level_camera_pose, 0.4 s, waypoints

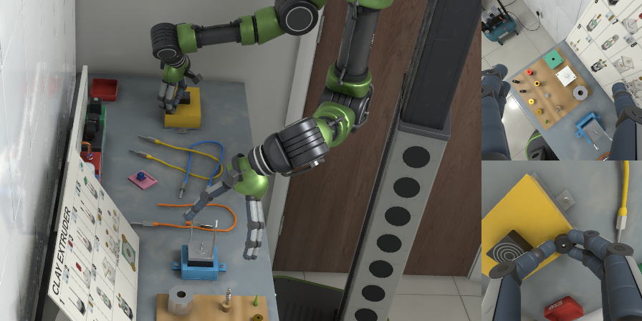R -50 1216 1831, -2 100 -5, -47 -5 -88, 12, tips 0 -15 143, 12 15 145, -12 14 145. L 78 996 1087, -34 83 -44, -80 0 61, 126, tips 0 75 145, 12 -74 147, -12 -74 147. Base. Camera 1281, 7 60 80, 99 -12 0
R488804708498600495453495412012t500500500i500500500m500500500 L520749522466583456420500561126t500500500i500500500m500500500 B500500500

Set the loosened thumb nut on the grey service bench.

R487803708503600497554496416000t500535477i500468483m500471485 L520749522466583456421500561126
